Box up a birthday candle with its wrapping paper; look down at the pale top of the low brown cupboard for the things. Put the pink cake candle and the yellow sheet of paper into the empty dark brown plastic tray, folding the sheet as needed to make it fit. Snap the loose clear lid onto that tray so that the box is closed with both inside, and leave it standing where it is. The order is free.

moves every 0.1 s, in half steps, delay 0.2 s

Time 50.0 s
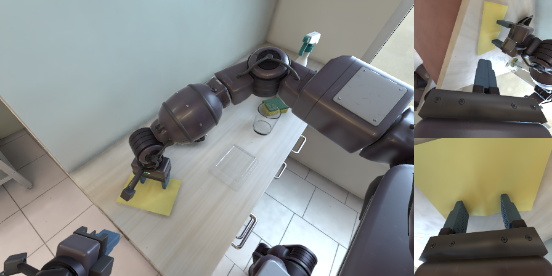C550 R470644322500600500403500524060e542566360 L459615276518571568518429568000e452553164

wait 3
R503518501501500497500
R503520501
hold
hold
R503520501501500497490
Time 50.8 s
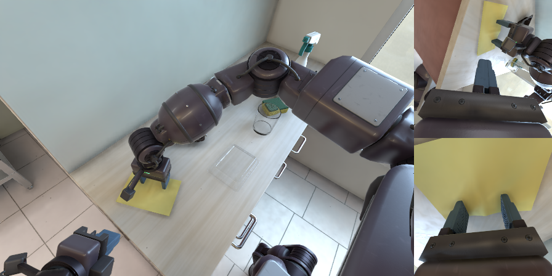C550 R470644322500600500403500524060e542566360 L459615276518571568519429568000e452553164

R503520501501500497490
R503520501501500497490
hold
R503520501501500497490
R503520501501500497490
R503520501501500497490
R503520501501500497490
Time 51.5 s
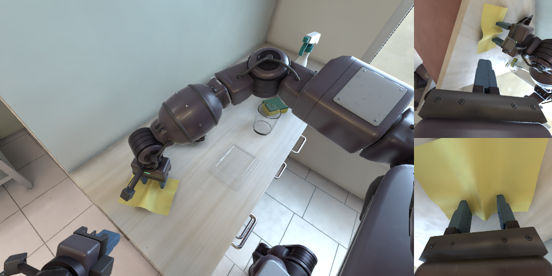C550 R470644322500600500403500524041e542566360 L459615276518571568518429568000e452553164

hold
R503520501501500497497
hold
hold
R498502501500500500500
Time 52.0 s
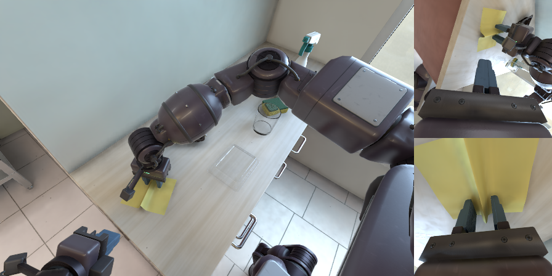C550 R470644322500600500403500523030e542567360 L459615276518571568519429568000e452553164

hold
hold
hold
hold
hold
R500506500
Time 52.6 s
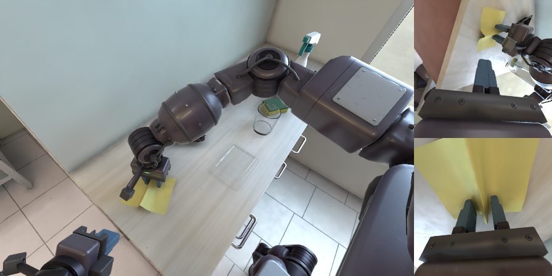C550 R470644322500600500403500523029e542566360 L459615276518571568519429568000e453552164

R500514500
R500522500500500500490
R500522500500500500490
R500522500499500498490
hold
R503520501500500500490
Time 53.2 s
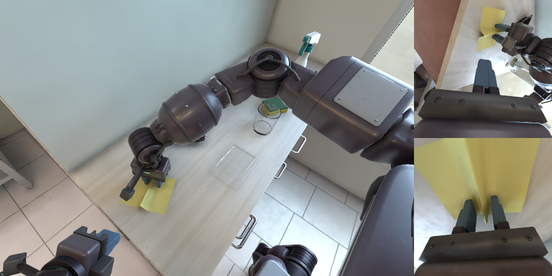C550 R470644322500600500403500523029e542567359 L459615276518571568519429568000e453553164

R503520501502500499490
R503518501502500499490
R503518501500500500492
R501518502500500500495
hold
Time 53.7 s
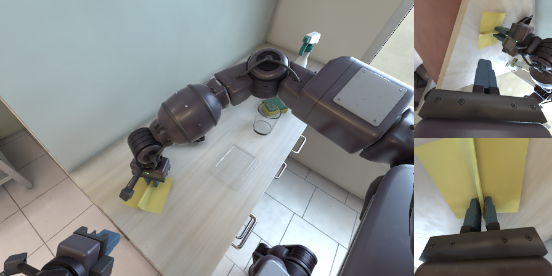C550 R470644322500600500403500524010e542567359 L459615276518571568518429568000e452553164

R501516502
hold
hold
R501518502
hold
L498502501
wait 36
R501506502
R501492502
R502466499499502498500
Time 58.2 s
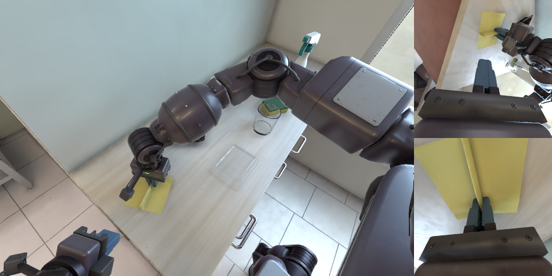C550 R469644322500600500403500524004e542567359 L459615276518571568519429568000e452553164

R502444499496506498500
R503446493491512494500
R505470489486520490500
R505488489482526488500
R507494488481530489500
